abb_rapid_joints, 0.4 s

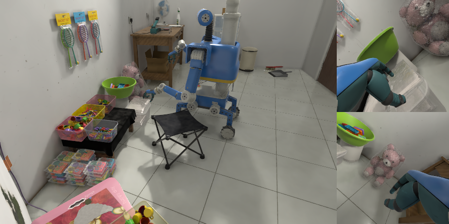R joints 17 43 -2 134 37 -103 34, 482 -258 270, 0 0 -100, 100 1 0, 9, tips 15 30 124, 15 64 125, 6 44 74. L joints 0 21 -26 101 -25 -47 54, 557 193 10, 37 5 -93, -92 -13 -37, 41, tips 15 -8 124, 15 -85 125, 6 -44 74. Torso joints 118. Base. Camera -327 1800 867, 33 -81 -48, -92 -38 0
T_ROB_R: MoveAbsJ [16.6,42.8,-2.1,134.3,37.2,-102.7,33.8], vmax, fine, tool0;
T_ROB_R: g_MoveTo 9.4;
T_ROB_R: Set_thumb [15.5,29.6,124.2];
T_ROB_R: Set_index [15.2,64.3,124.8];
T_ROB_R: Set_middle [6.4,43.8,74.0];
T_ROB_L: MoveAbsJ [0.4,21.1,-26.4,100.6,-25.0,-47.3,53.9], vmax, fine, tool0;
T_ROB_L: g_MoveTo 40.9;
T_ROB_L: Set_thumb [15.3,-8.4,124.3];
T_ROB_L: Set_index [15.4,-84.9,125.3];
T_ROB_L: Set_middle [6.4,-43.7,74.1];
Set_torso [117.9];
Set_base [0.0,0.0,0.0];

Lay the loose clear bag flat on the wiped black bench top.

T_ROB_R: g_MoveTo 9.6;
T_ROB_R: Set_thumb [14.9,28.9,124.5];
T_ROB_R: Set_index [15.1,64.0,124.8];
T_ROB_R: Set_middle [6.4,43.9,74.2];
T_ROB_L: MoveAbsJ [0.5,20.3,-26.4,98.4,-26.3,-45.6,54.9], vmax, fine, tool0;
T_ROB_L: g_MoveTo 41.2;
T_ROB_L: Set_thumb [15.4,-8.1,124.3];
T_ROB_L: Set_index [15.1,-84.2,125.3];
T_ROB_L: Set_middle [6.4,-43.7,74.0];
Set_base [0.1,0.0,0.0];
